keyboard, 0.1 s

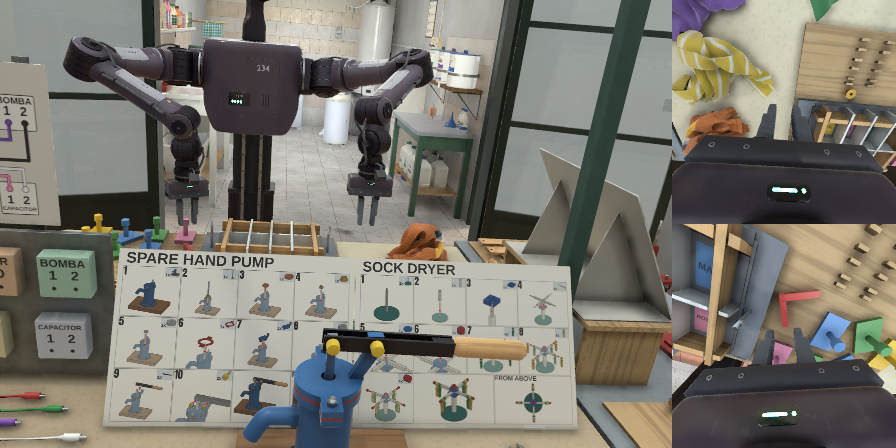R -378 549 1462, 0 100 0, -84 0 -54, 27. L 118 469 1351, 0 100 0, -100 0 -10, 21. Base. Camera 664, 3 34 94, 100 -8 0

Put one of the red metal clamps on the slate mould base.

R> d1 f13 L> d1 f1
